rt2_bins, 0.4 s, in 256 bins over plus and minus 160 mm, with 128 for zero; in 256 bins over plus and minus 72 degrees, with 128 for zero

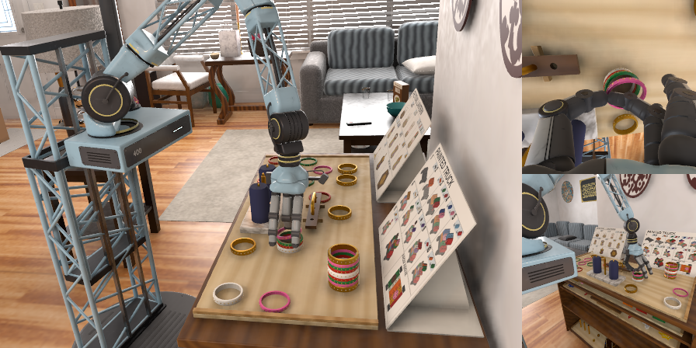R 600 20 62, 3 -12 -99, 17 -98 12, 0, tips 0 -13 158, 30 97 176, 0 6 160, -30 95 176. Base. Camera 1045 -1046 723, -41 82 -40, 91 41 -7

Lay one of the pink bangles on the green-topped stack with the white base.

0 128 128 120 128 128 128 255 128 125 130 128 126 128 128 133 132 128 128 128 128 128 128
